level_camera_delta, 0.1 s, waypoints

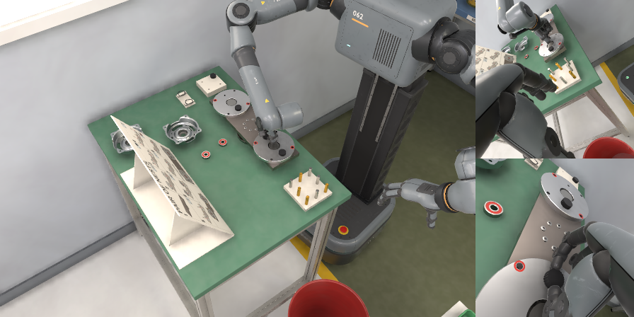R 73 1065 945, 1 100 0, -41 0 91, 9, tips 15 28 108, 25 62 109, 6 44 65, -13 41 58. L 405 882 535, 0 100 0, 68 0 -73, 96, tips 17 13 122, 29 -106 123, 6 -107 125, -18 -107 121. Base. Camera 1124, -2 78 62, 100 3 0

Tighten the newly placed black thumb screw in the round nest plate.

R501500496499603500491t503511495i499486492m500500499r500502498 L500500500500499500500 B499500500
